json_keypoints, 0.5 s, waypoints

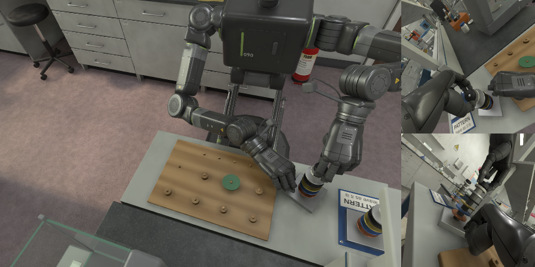R 547 168 822, 39 50 -77, 46 62 63, 0, tips 21 44 80, 17 51 125, 6 43 74, -10 40 66, -22 39 60. L 539 215 952, 0 0 -100, -100 9 0, 24, tips 15 -28 124, 24 -68 125, 6 -67 124, -10 -40 63, -21 -39 57. Base. Camera 925 40 1513, -58 -21 -78, -28 96 -5
{"right": {"points": [500.3, 108.1, 915.2, 542.0, 162.1, 816.0, 551.3, 174.5, 828.7], "thumb": [21.0, 44.2, 80.4], "index": [16.6, 51.0, 125.3], "middle": [6.1, 43.5, 74.0], "ring": [-10.3, 39.8, 66.0], "little": [-22.1, 39.0, 59.8]}, "left": {"points": [538.5, 215.1, 1071.6, 516.6, 217.5, 951.6, 560.7, 213.4, 951.6], "thumb": [15.2, -28.0, 123.6], "index": [23.6, -67.5, 124.7], "middle": [5.9, -67.1, 124.3], "ring": [-9.7, -40.0, 63.3], "little": [-21.2, -39.0, 57.2]}, "base": [0.0, 0.0, 0.000]}

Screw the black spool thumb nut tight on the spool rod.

{"right": {"points": [503.7, 109.6, 901.2, 543.9, 161.4, 800.3, 553.4, 174.0, 812.5], "thumb": [21.6, 44.0, 79.9], "index": [15.6, 49.0, 124.3], "middle": [6.1, 43.5, 73.9], "ring": [-10.3, 39.9, 65.8], "little": [-22.0, 39.0, 59.8]}, "left": {"points": [539.3, 215.7, 1070.8, 525.1, 218.4, 950.8, 554.0, 213.5, 950.8], "thumb": [17.2, -53.0, 115.6], "index": [21.6, -55.5, 121.7], "middle": [5.9, -56.2, 120.3], "ring": [-9.6, -41.0, 57.6], "little": [-20.7, -39.9, 52.6]}, "base": [0.0, 0.1, 0.000]}
